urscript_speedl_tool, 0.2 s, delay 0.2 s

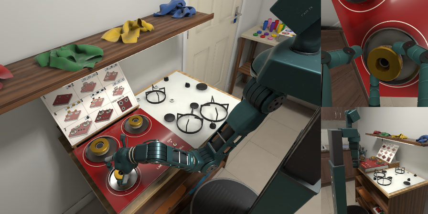R -216 712 406, -47 88 9, 86 48 -17, 60, tips 0 -32 150, 36 21 152, -36 21 152. Base. Camera 834, -4 67 74, 100 6 0

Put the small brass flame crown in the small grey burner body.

speedl(in_tool([0.002, 0.002, 0.001, 0.00, 0.00, 0.00]), a=5)
rq_move(178)
set_thumb([0.000, -0.005, 0.002])
set_index([0.000, 0.000, 0.000])
set_middle([0.000, 0.000, 0.000])
set_base([0.000, 0.000, 0.00])
